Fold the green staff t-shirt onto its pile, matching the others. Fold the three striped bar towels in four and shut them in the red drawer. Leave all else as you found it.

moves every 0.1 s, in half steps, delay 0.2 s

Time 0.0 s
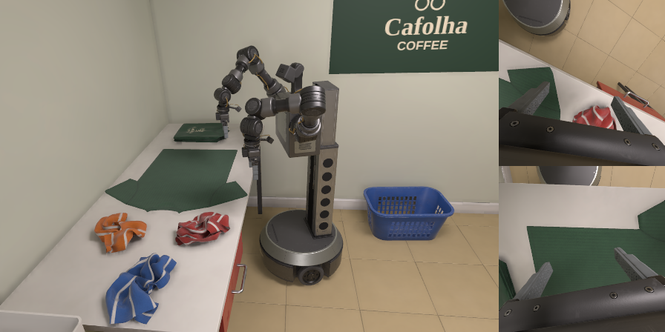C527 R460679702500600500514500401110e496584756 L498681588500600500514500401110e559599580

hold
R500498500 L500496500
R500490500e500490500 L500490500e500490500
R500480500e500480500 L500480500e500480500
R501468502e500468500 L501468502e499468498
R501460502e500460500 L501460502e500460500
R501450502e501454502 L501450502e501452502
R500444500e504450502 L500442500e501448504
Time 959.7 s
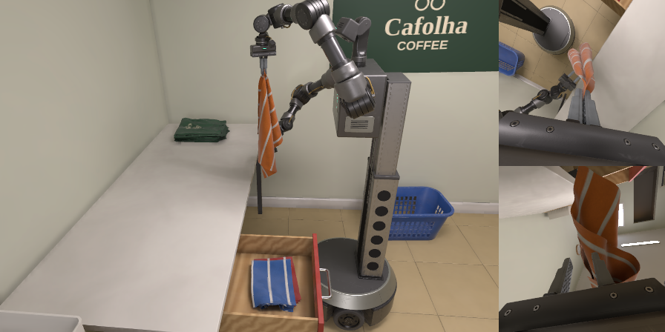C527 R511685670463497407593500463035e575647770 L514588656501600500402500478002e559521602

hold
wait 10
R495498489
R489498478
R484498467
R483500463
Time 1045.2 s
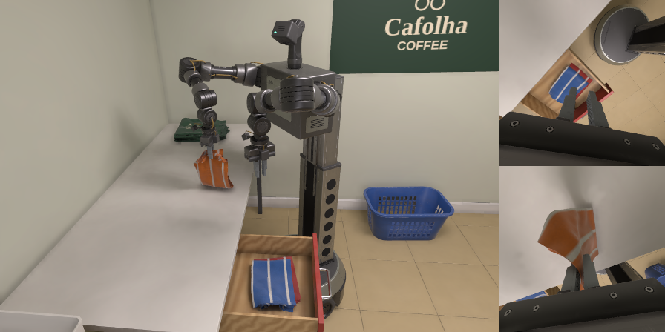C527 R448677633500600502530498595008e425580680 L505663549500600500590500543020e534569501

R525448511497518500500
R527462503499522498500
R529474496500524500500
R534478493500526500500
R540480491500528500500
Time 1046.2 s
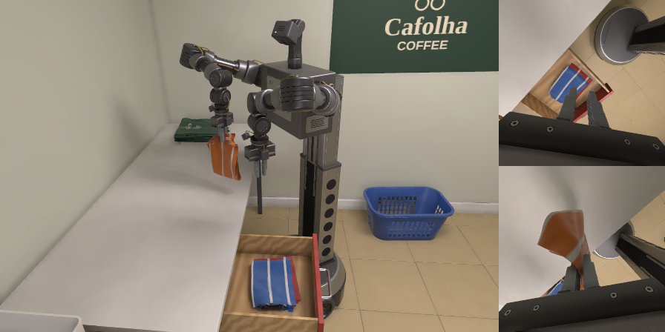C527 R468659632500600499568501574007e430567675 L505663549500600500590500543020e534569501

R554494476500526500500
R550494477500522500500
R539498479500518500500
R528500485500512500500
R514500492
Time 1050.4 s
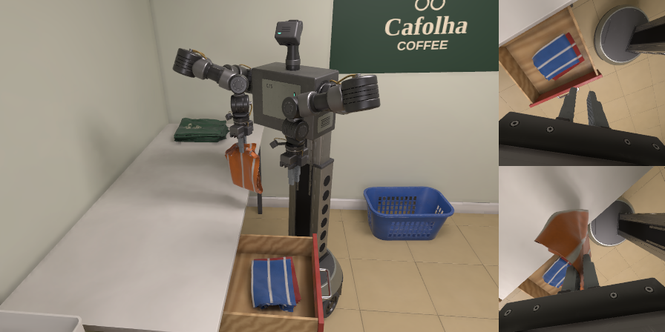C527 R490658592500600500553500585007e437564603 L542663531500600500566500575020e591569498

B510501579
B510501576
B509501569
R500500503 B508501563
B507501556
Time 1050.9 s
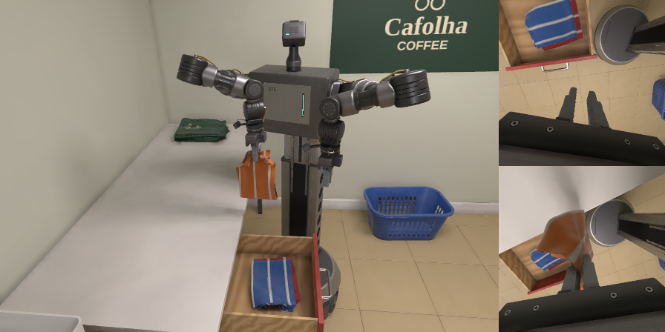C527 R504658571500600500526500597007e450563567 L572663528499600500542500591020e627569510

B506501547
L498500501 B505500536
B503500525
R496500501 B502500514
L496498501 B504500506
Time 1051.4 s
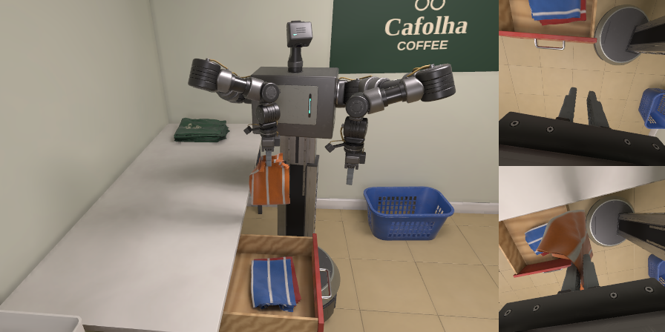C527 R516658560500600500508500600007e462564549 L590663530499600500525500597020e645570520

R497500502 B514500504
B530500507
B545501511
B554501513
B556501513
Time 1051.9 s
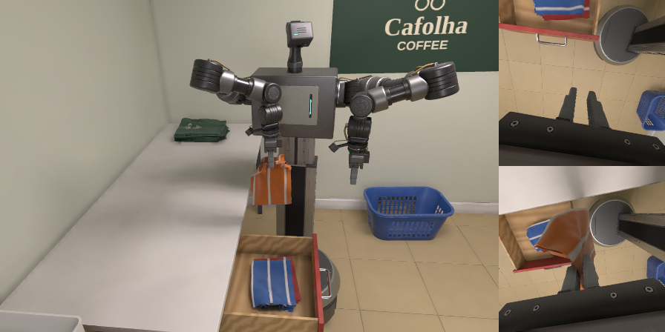C527 R516658554500600499506501600007e462564536 L591662525499600499523501597020e646569513

B552501512
B542501511
B527500506
R501496509498500501500
R500496510
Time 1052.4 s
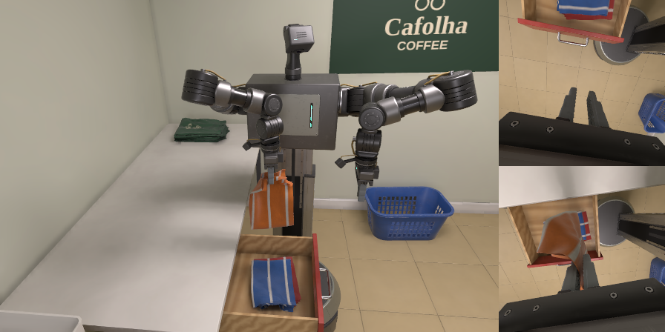C527 R514659524500600500501500600007e461564509 L591664499500600500518500598020e646569494

hold
hold
hold
hold
hold
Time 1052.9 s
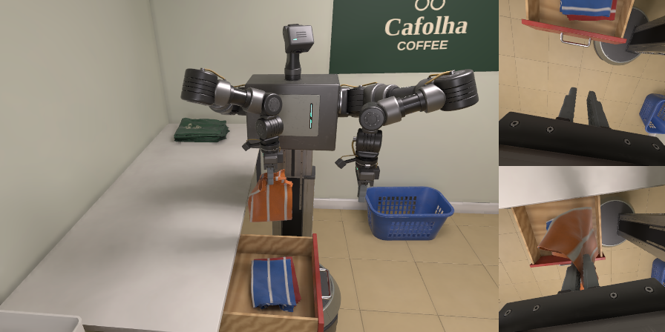C527 R514658525500600500501500600007e461563509 L590663500499600500518500598020e646569493

hold
hold
hold
hold
hold
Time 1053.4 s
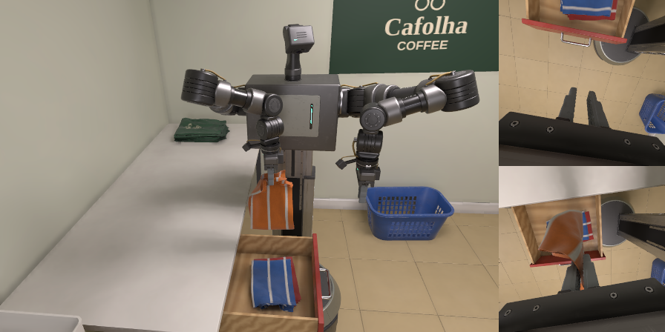C527 R514658525500600500501500600007e461563509 L590663500499600500518500598020e646569494

hold
hold
hold
hold
hold
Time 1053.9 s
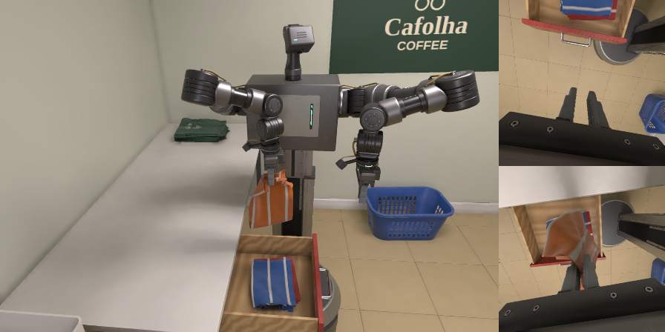C527 R514658524500600500501500600007e461563509 L590663499499600500518500598020e646569494

hold
hold
hold
hold
hold
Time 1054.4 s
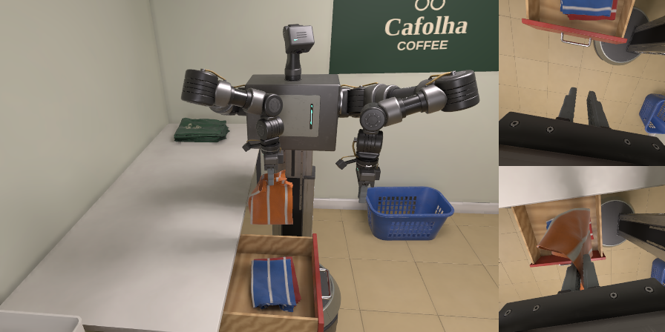C527 R514658524500600500501500600007e461563509 L590663499499600500518500598020e646569494

hold
hold
hold
hold
hold
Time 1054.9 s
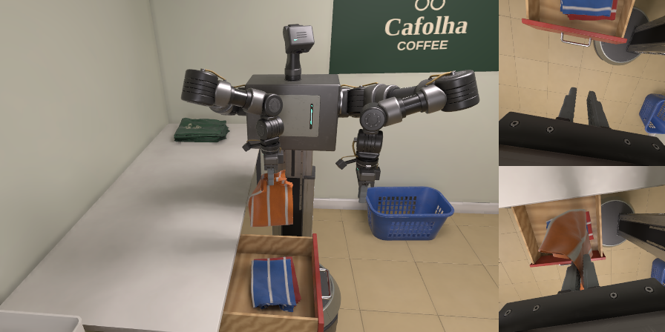C527 R514658524500600500501500600007e461563509 L590663499499600500518500598020e646569494

hold
hold
hold
hold
hold
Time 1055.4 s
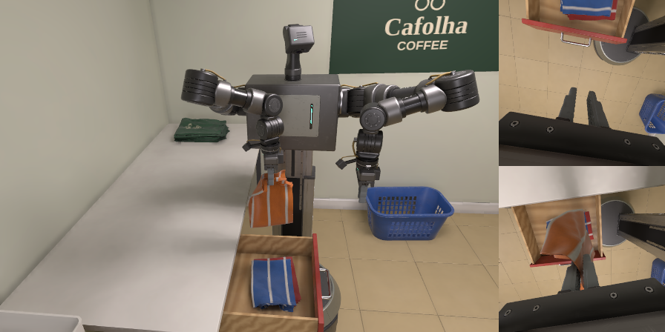C527 R514658524500600500501500600007e461563509 L590663499499600500518500598020e646569494

hold
hold
hold
hold
hold
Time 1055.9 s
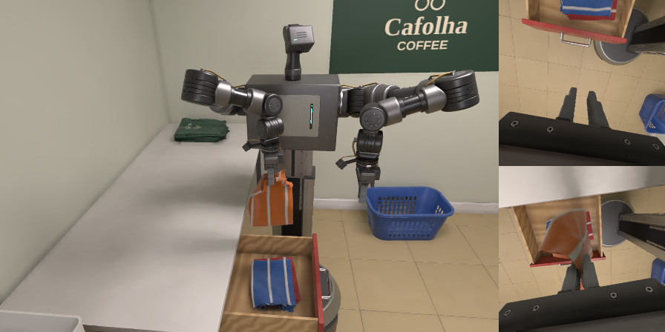C527 R514658524500600500501500600007e461563509 L590663499499600500518500598020e646569494

hold
R500502500 L500502500
R500512500e500512500 L500512500e500512500
R500526500e500526500 L500526500e500526500
R500538500e500540500 L500540500e500540500
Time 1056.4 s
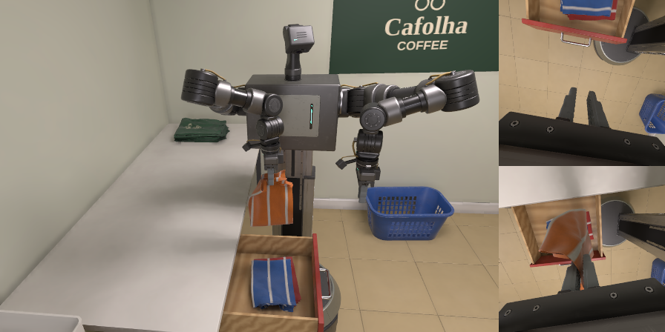C527 R514659524500600500501500600007e461564509 L590664499499600500518500598020e646570493

R500548500e502548499 L500548500e499548498
R500556500e502554496 L500556500e498554497
R500552500e502550499 L500552500e499550498
R500548500e500548500 L498550501e499550498
R498544501e500546500 L498544501e500546500
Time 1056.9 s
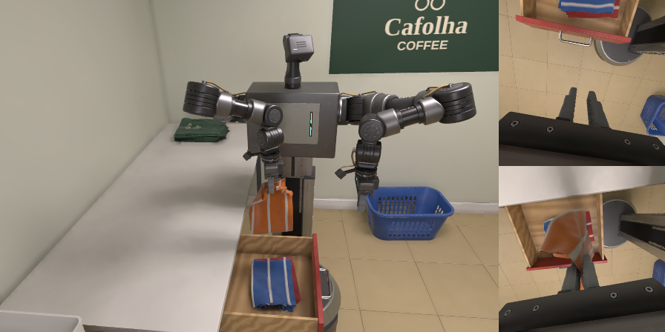C527 R514670524500600500501500600007e461576508 L590675499500600500518500598020e646582493

R498546501e500546500 L500544503e500546500
R500544500e500544500 L500544500e501544502
R500544500e500544500 L500544500e501546502
R500544500e500544500 L500544500e500546500
R500544500e500544500 L500544500e500544500
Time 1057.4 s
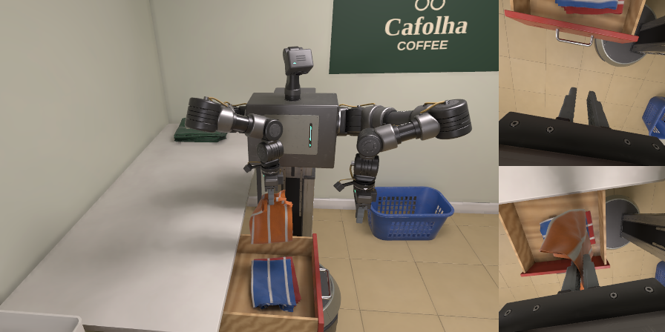C527 R514682524500600500501500600007e461588508 L590687499499600500518500598020e646594493

R500544500e500544500 L500544500e500544500
R500542500e500542500 L500542500e501542502
R500540500e500542500 L500542500e501542502
R500536500e498536504 L500536500e502538503
R500524500e496526505 L500524500e502526506
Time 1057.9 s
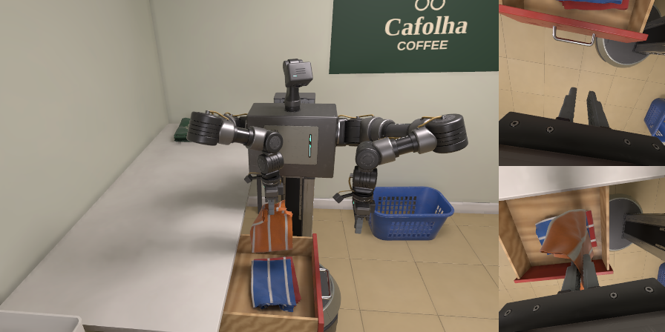C527 R514693524500600500501500600007e461599508 L590698499499600500518500598020e646605493

hold
hold
R500500503
hold
hold
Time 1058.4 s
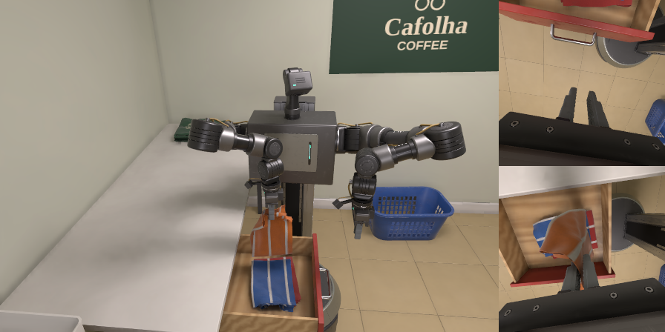C527 R514697524500600500501500600007e461602509 L590702499499600500518500598020e646608494

hold
hold
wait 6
R501510502
R503520505
R506530501502498499500
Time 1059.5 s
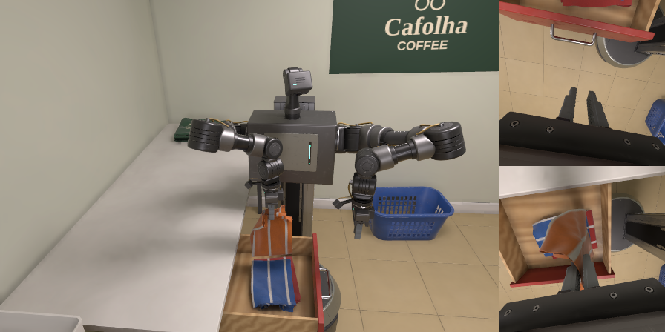C527 R514697524500600500501500600007e461603509 L590702499499600500518500598020e646608494

R507534495503498500500
R503536480506500501500
R500534466507500500500
R498530452509500499500
R498528445507500500500
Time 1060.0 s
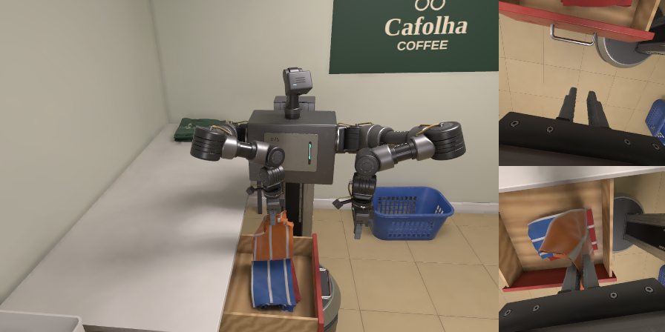C527 R515706521500600504501496600007e462611506 L591702499499600500518500598020e646608494

R498528445507500500500
R498528450507500500500
R498528452507500500500
R499528454506500501500
R499530454504500499500e511518495
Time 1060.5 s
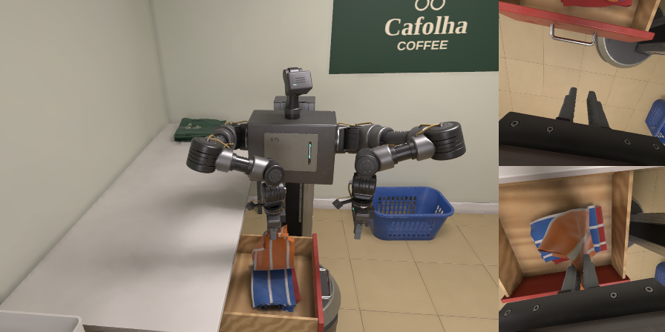C527 R515712510500599510501490599007e459619504 L590702499499600500518500598020e646608494

R500530456506500498500
R500532456507500500500
R501532457507498500500
R500534458
R501536460504500499500
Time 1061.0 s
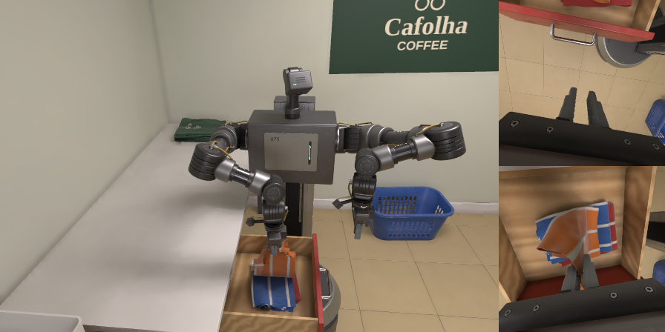C527 R515720498500599516501484599007e463625502 L590702499499600500518500598020e646608494

R499538461
R501540463503500500500
R499542464503500500500
R501544467504500499500
R498546470504500499500
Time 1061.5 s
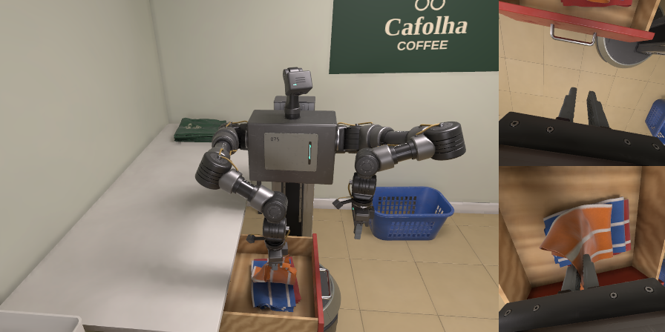C527 R515730488500598520500480598007e468632501 L590702499499600500518500598020e646608494

R500546473503500500500
R499548474503500500500
R501548477503500500500
R500546480503500500500
R500540483503500500500
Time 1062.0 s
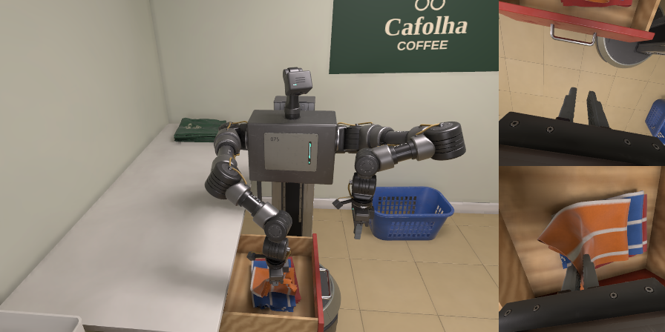C527 R515743480500597524500476597007e476642500 L590702499499600500518500598020e646608494

R501532487
R500522493
R500512497500500500500
hold
hold
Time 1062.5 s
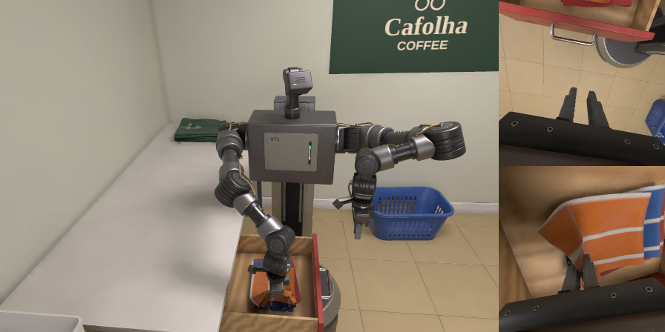C527 R515750478500597526500474597007e482649501 L590702499499600500518500598020e646608494

hold
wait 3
R499502491
R498504484
R500506480e520520503
R502508482497500500508e512520504
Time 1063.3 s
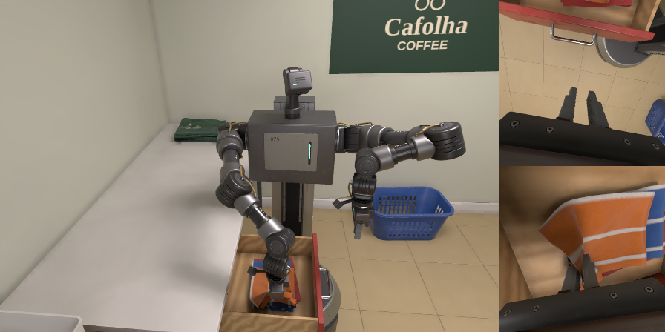C527 R515750476500597526501474597007e483649501 L590702499499600500518500598020e646608494

R500506486494500499500e502514499
R499502491494500499519
R498504497496500501500
R499502496496500501500
R501502494493500500500
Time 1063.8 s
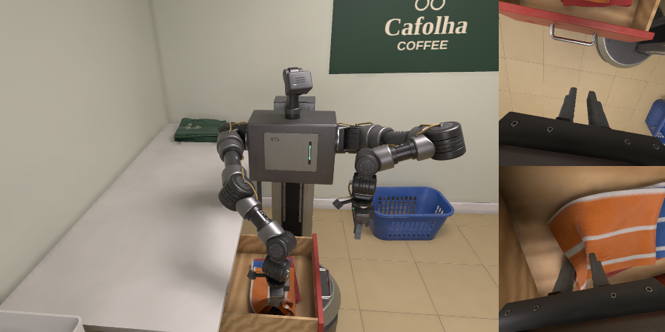C527 R515752473500597523500477597026e484652502 L590702499499600500518500598020e646608494

R501504492490500500500
R500506486490500500500
R498506477490500500500
R499508471487500499500
R501510470486500500500
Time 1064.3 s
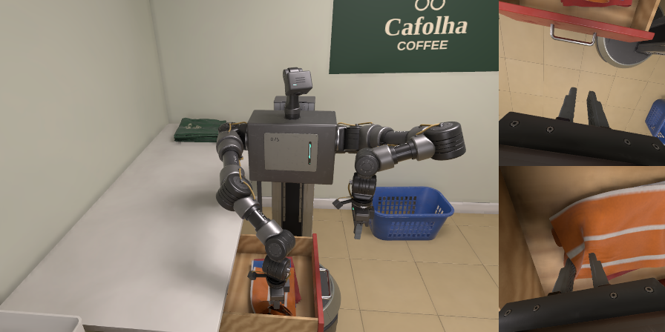C527 R515753470500599515501485599026e482652501 L590702499499600500518500598020e646608494

R498510467486500500500
R500508466486500500500
R500506468486500500500
R499498474487500499500
R497478482
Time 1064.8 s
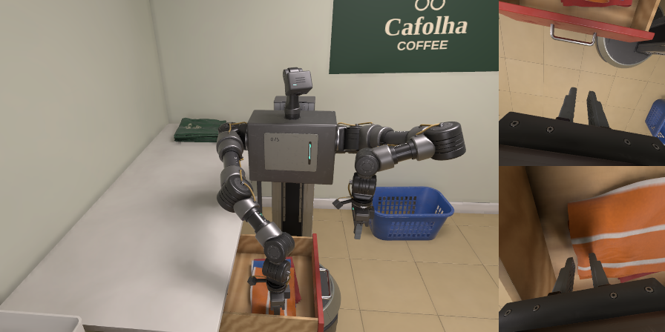C527 R515755462500600503500497600026e482654502 L590702499499600500518500598020e646608494

R499452491
R498428504
R499410516
R497400534e453416496
R499400550
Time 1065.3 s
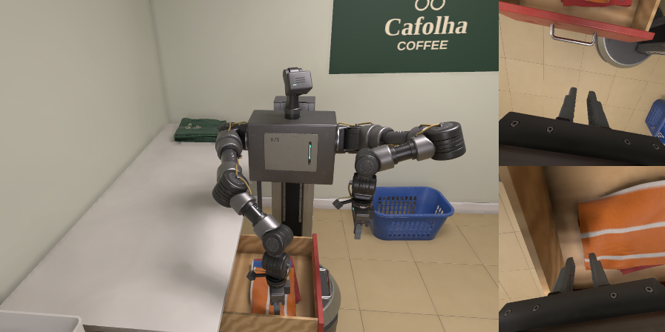C527 R514742460500600500500500600026e477644500 L591702499499600500518500598020e646608494

R496404564
R495414572
R494428568
R496444557
R496464540
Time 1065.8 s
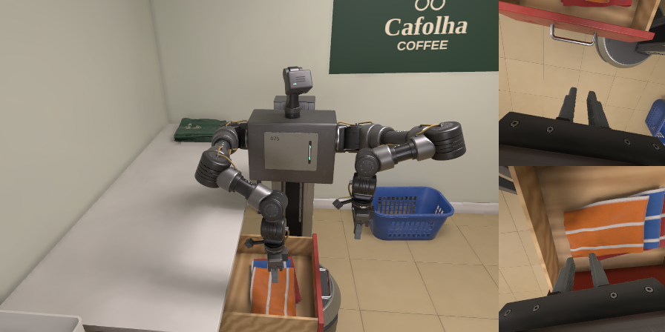C527 R513720475501600499500501600026e464626502 L590702499499600500518500598020e646608493

R499480526
R499492513
hold
hold
hold
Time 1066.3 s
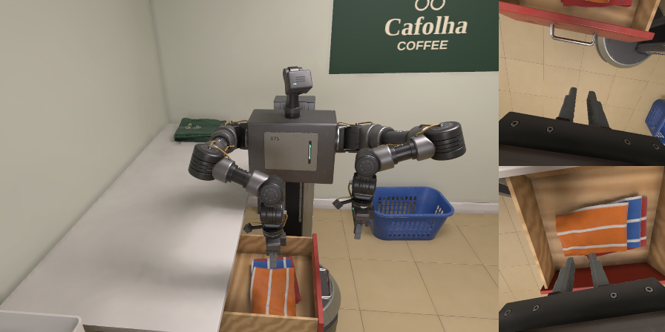C527 R513714481500600500500500600026e460623503 L590702499499600500518500598020e646608493

R495494506 L499506498501500504500
R488484511e487482506 L496514498501498512497
R478472518e481470511 L494522495503496518500
R473466521e472460515 L493526493502496523500
R467460526e466462517 L490530493503494528500
R464460528e462464519 L488534494504494529500
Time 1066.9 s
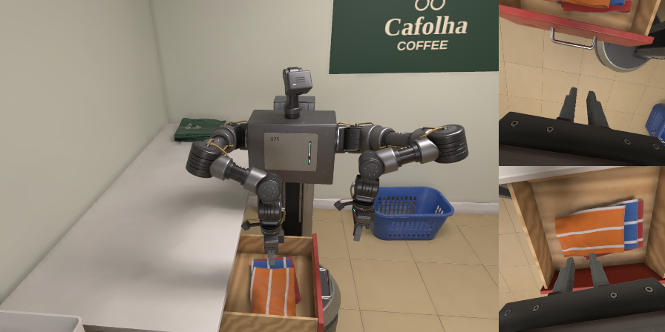C527 R510711484500600500500500600026e456617505 L590705498491600501516500599017e654614496

R461460528 L488536494504494529500
R459460529 L487534492504494529496
R459460529501500502500e461462525 L485534493504494529500
R456462529e466448532 L485534493502494530500
R456464529e463450534 L487534492502494530500
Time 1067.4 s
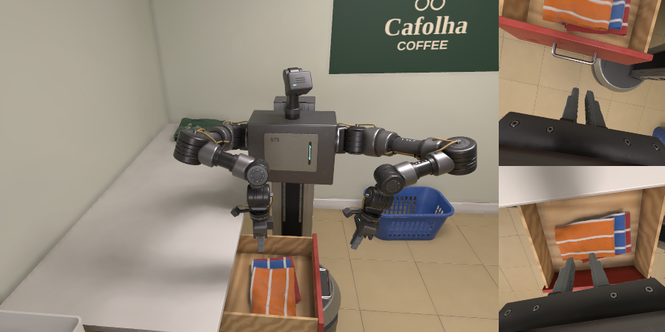C527 R500700491500600500500500600026e446609510 L586715496464593504511500599013e668629504

R455464530 L487534492502494530497
R454464528 L485534493502496530500
R453468526 L484532494502496530500
R450468526500498500500 L483532493502494530500
R448468527500496500500 L481532494502494530500
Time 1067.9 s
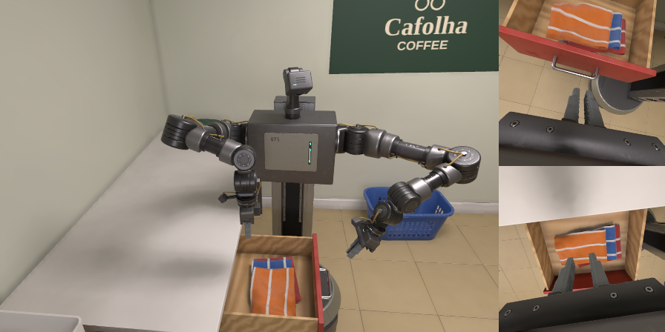C527 R490692498500600500500500600026e435599519 L583723495444583503507501600010e677642512

R446468528 L478534493499494530500
R446470528501496502500 L475534493499496530497
R445472527501496502500e455480547 L472532495499496530500
R443472526500496500500e456474556 L470532496500496532490
R443472526500496500500e456476559 L469532498502494530500
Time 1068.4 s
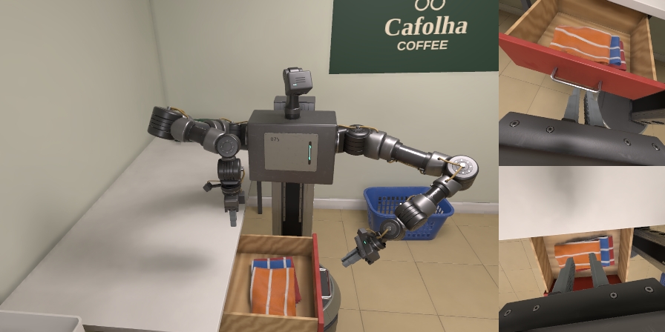C527 R477684504500600500498500600026e422595530 L577731493424565502503501600010e678653515

R441474527e456484556 L468532496501494529500
R444478525503496500500e460492551 L469530498500496527500
R451482520e466488549 L473526497499496523500
R462486515500498500500e476490539 L479520498498496518500
R474488511 L486512498499498513500
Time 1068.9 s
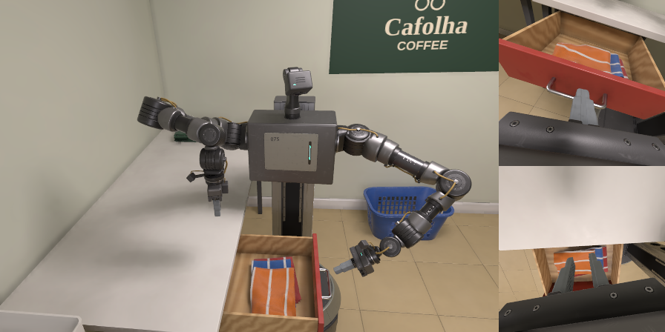C527 R462678511500600500494500600026e412591544 L570739492411545499499500600000e674666515

R486494508 L493508500
L497502500
hold
hold
hold
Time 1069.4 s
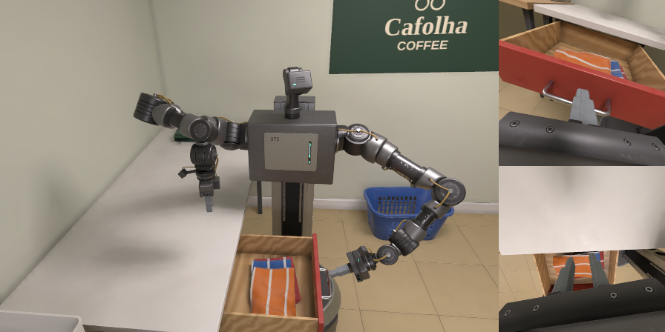C527 R458676513500600500494500600026e409590548 L567741492408538498498500600000e672669515

L487506499501498502500
L473514497
L466512500
L470504502
L473500504
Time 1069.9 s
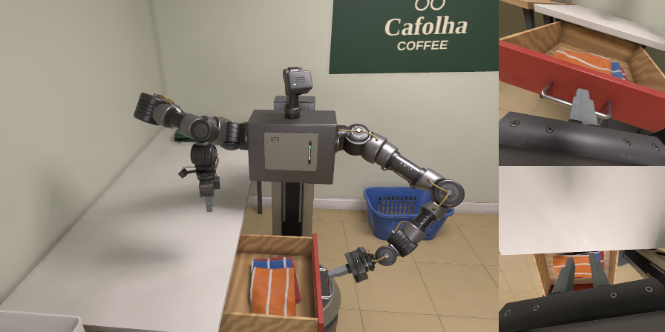C527 R458676513500600500494500600026e409590548 L563743492407537497497500600000e670672513

L478500503
L478500503
L480500502
L477500502
L466500504
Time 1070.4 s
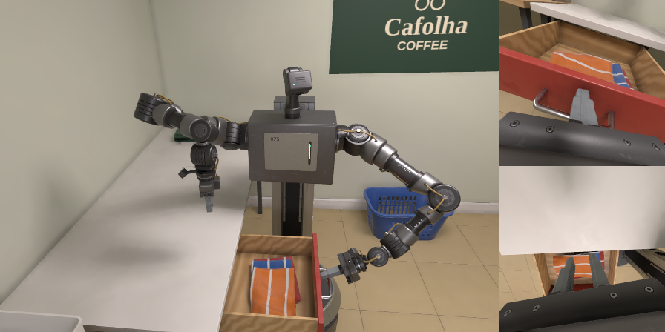C527 R458676513500600500494500600026e409590548 L558743492407537497497500600000e667674511

L456500504e473512480
L452500505
L447500506
L443500506
L439500507
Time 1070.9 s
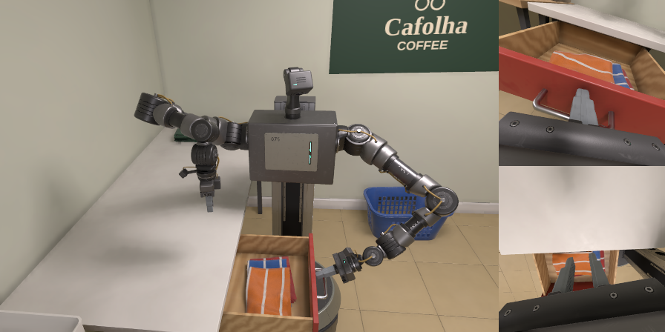C527 R458676513500600500494500600026e409590548 L553743493407537497497500600000e663676508

L434500508
L429500507
L424498507
L423498509
L423498509e443522475
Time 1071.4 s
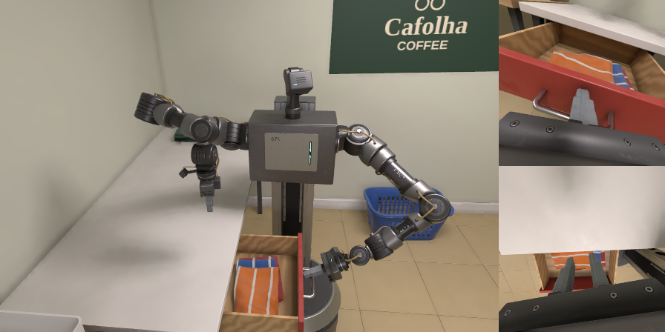C527 R458676513500600500494500600026e409590548 L540743495407537497497500600000e654681504

L423498509e441522476
L424498507e441522479
L424498507e438522482
L424498507
L424498507
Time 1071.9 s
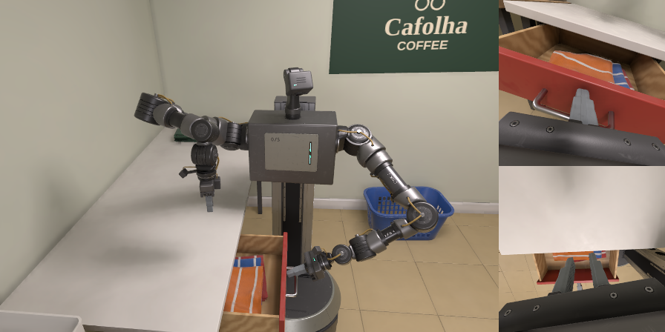C527 R458676513500600500494500600026e409590548 L524743497407538497497500600000e642685499

L423498509
L424498507
L424498507
L424498507
L427498508
